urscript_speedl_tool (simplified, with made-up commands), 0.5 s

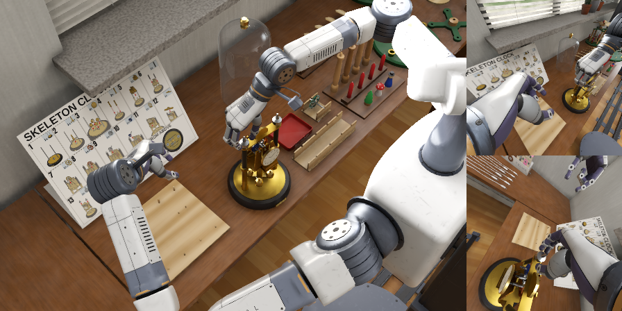R 7 1059 816, 0 100 0, -84 0 -55, 29, tips 14 24 124, 24 69 126, 6 69 125, -10 41 65, -22 40 59. L -164 959 667, 54 82 19, 34 0 -94, 21, tips 16 -22 124, 15 -72 126, 6 -43 74, -10 -40 66, -22 -39 59. Base. Camera 1322, -2 81 59, 100 2 0

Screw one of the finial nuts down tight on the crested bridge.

right: speedl(in_tool([-0.002, -0.001, 0.005, 0.00, 0.00, -1.26]), a=5)
right: rq_move(240)
right: set_thumb([0.001, 0.013, 0.000])
right: set_index([0.000, -0.010, 0.000])
right: set_middle([0.000, -0.012, 0.000])
right: set_ring([0.000, -0.002, 0.002])
right: set_little([0.002, -0.002, 0.002])
left: speedl(in_tool([0.000, 0.000, 0.000, 0.00, 0.00, 0.00]), a=5)
left: rq_move(199)
left: set_thumb([0.000, 0.000, 0.000])
left: set_index([0.000, 0.000, 0.000])
left: set_middle([0.000, 0.000, 0.000])
left: set_ring([0.000, 0.000, 0.000])
left: set_little([0.000, 0.000, 0.000])
set_base([0.000, 0.000, 0.000])
